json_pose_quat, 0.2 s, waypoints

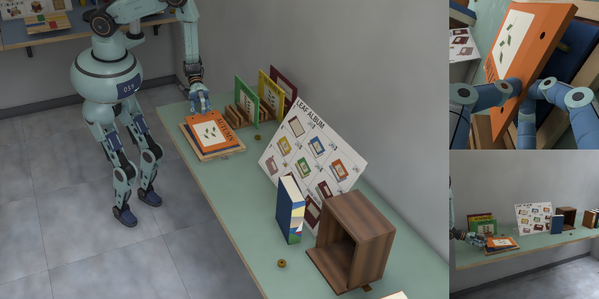R 508 10 54, 72 -57 -40, -32 23 -92, 1, tips 0 -11 145, 5 6 144, -4 6 146. Base. Camera 1644 -1313 1198, -49 63 -61, 79 61 0
{"arm": {"position": [0.508, 0.010, 0.054], "rotation": [0.234, -0.373, 0.748, -0.497], "gripper": 0.001, "thumb": [0.000, -0.011, 0.145], "index": [0.005, 0.006, 0.144], "middle": [-0.004, 0.006, 0.146]}, "base": [0.000, 0.000, 0.000]}

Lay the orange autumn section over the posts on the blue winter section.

{"arm": {"position": [0.508, 0.010, 0.048], "rotation": [0.233, -0.374, 0.749, -0.495], "gripper": 0.037, "thumb": [0.000, 0.018, 0.125], "index": [-0.026, -0.015, 0.113], "middle": [0.028, -0.016, 0.111]}}
